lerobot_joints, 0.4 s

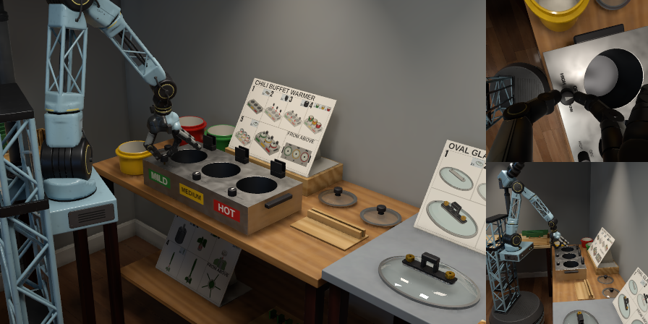R joints -65 10 -44 137 31 34 -6, 448 221 155, 4 20 -98, 100 2 4, 20, tips 0 -22 175, 30 126 156, 0 21 177, -30 126 156. Torso joints 463. Base. Camera -287 -1910 1066, 41 82 -39, 90 -44 0
{"j1.pos": -65.0, "j2.pos": 9.8, "j3.pos": -44.3, "j4.pos": 136.8, "j5.pos": 31.5, "j6.pos": 33.7, "j7.pos": -5.8, "grip.pos": 13, "thumb_x.pos": 0.0, "thumb_y.pos": -22.1, "thumb_z.pos": 174.7, "index_x.pos": 30.3, "index_y.pos": 126.2, "index_z.pos": 155.6, "middle_x.pos": 0.0, "middle_y.pos": 21.5, "middle_z.pos": 177.0, "ring_x.pos": -30.3, "ring_y.pos": 126.1, "ring_z.pos": 155.6, "t1.pos": 462.8, "forward.pos": 0.0, "left.pos": 0.0, "turn_left.pos": 0.0}

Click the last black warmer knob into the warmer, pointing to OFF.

{"j1.pos": -63.7, "j2.pos": 11.1, "j3.pos": -43.1, "j4.pos": 137.2, "j5.pos": 34.0, "j6.pos": 32.7, "j7.pos": -8.3, "grip.pos": 4, "thumb_x.pos": 0.0, "thumb_y.pos": 7.1, "thumb_z.pos": 161.1, "index_x.pos": 30.3, "index_y.pos": 126.2, "index_z.pos": 155.7, "middle_x.pos": 0.0, "middle_y.pos": -22.7, "middle_z.pos": 153.0, "ring_x.pos": -30.3, "ring_y.pos": 126.1, "ring_z.pos": 155.7, "t1.pos": 462.8, "forward.pos": 0.2, "left.pos": 0.0, "turn_left.pos": 0.0}
